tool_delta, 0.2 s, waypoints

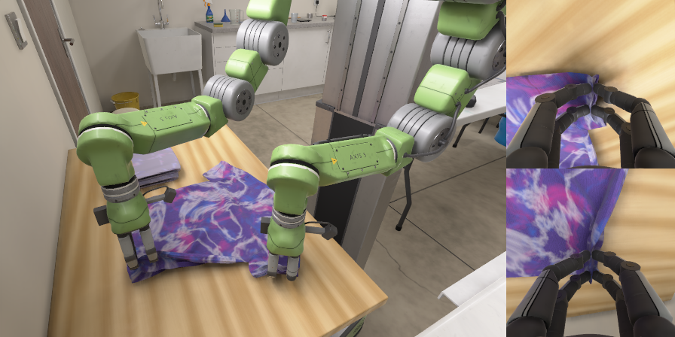R -220 471 365, 7 99 -14, 45 -15 -88, 0, tips 19 -6 148, 18 9 148, -18 9 148, -18 -6 148. L 67 503 366, -1 100 3, -16 2 -99, 1, tips 18 10 142, 18 -6 140, -18 -7 141, -18 8 141. Base. Camera 518, 1 57 82, 100 -1 0

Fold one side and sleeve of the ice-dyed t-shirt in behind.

R500500500t500530481i500457469m500457470r500541470 L500497500500500500499t500483493i500523488m500524488r500476488 B500500500
